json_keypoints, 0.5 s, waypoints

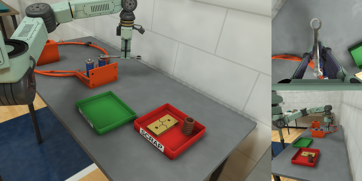R 775 169 130, 1 1 -100, -65 -76 -2, 17. Base. Camera 150 -565 536, 59 60 -54, 74 -67 7
{"arm": {"points": [774.2, 168.0, 250.2, 787.5, 183.4, 130.5, 763.4, 155.2, 130.0]}, "base": [0.0, 0.0, 0.000]}

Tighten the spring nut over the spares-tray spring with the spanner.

{"arm": {"points": [763.9, 157.1, 250.3, 771.4, 164.0, 130.3, 756.6, 150.1, 130.3]}, "base": [-0.1, 0.1, 0.000]}
